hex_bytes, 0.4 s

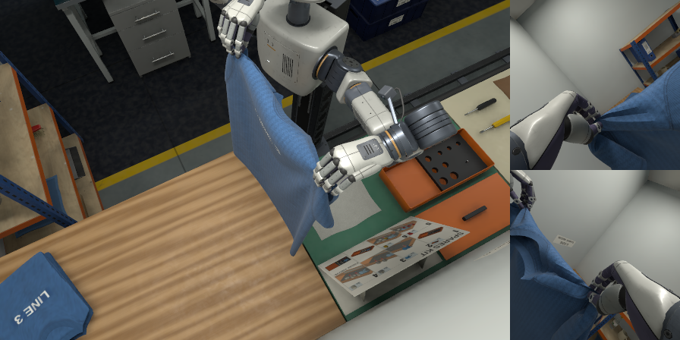R -68 710 662, -25 87 -43, -43 -50 -75, 0, tips 18 45 122, 21 60 126, 4 58 125, -13 52 121, -28 54 109. L 117 709 311, -47 87 -17, 82 50 29, 0, tips 18 -44 123, 22 -61 127, 3 -57 126, -12 -51 122, -28 -53 109. Base. Camera 2201, -4 91 42, 100 4 0

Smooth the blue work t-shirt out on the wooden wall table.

80C7AE877800800800FFF800800800800800800800800800800800800800800800800856875800800800FFF800800800800800800800800800800800800800800800800800800
